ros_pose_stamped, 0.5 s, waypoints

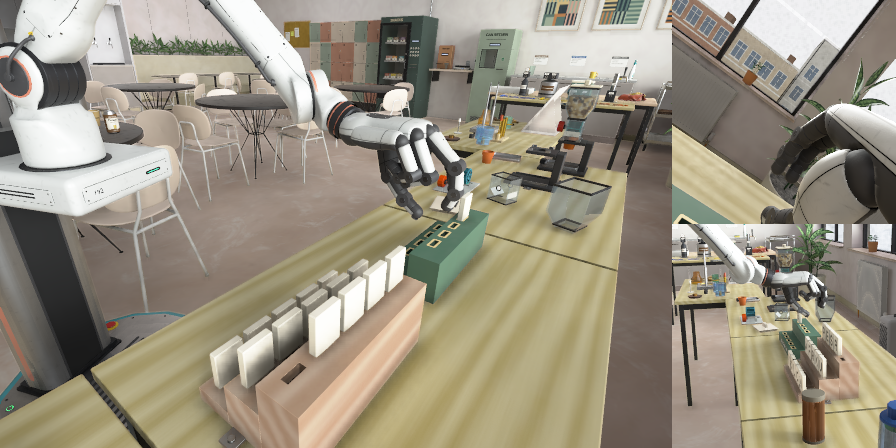R 853 -22 196, 48 -17 -86, 80 -30 51, 40, tips 21 36 176, 33 97 178, 8 98 178, -14 57 93, -30 56 84. Base. Camera 838 -606 418, -22 88 -43, 97 26 2
pose: {position: {x: 0.8528, y: -0.0221, z: 0.1956}, orientation: {x: 0.792, y: 0.550, z: 0.154, w: 0.217}}
gripper: {position: 0.0404}
thumb: {thumb_x: 0.0212, thumb_y: 0.0355, thumb_z: 0.1764}
index: {index_x: 0.0334, index_y: 0.0967, index_z: 0.1780}
middle: {middle_x: 0.0083, middle_y: 0.0977, middle_z: 0.1777}
ring: {ring_x: -0.0139, ring_y: 0.0570, ring_z: 0.0934}
little: {little_x: -0.0301, little_y: 0.0558, little_z: 0.0843}
base: {forward: 0.0000, left: 0.0000, turn_left: 0.000}

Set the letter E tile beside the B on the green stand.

pose: {position: {x: 0.7871, y: -0.2006, z: 0.1957}, orientation: {x: 0.806, y: 0.541, z: 0.134, w: 0.198}}
thumb: {thumb_x: 0.0212, thumb_y: 0.0358, thumb_z: 0.1759}
index: {index_x: 0.0334, index_y: 0.0971, index_z: 0.1774}
middle: {middle_x: 0.0083, middle_y: 0.0981, middle_z: 0.1777}
ring: {ring_x: -0.0140, ring_y: 0.0573, ring_z: 0.0935}
little: {little_x: -0.0299, little_y: 0.0556, little_z: 0.0846}
